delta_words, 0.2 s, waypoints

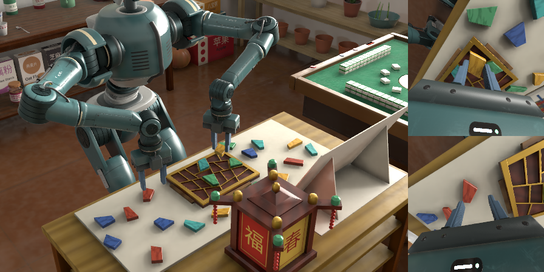R -161 927 1214, 0 100 0, 89 0 46, 54. L 48 919 1397, 0 100 0, 93 0 -37, 33. Base. Camera 991, 0 53 85, 100 1 0

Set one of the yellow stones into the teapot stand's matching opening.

R left 80 near 77 ccw 5 L left 62 near 96 ccw 38 close 4 B500500500
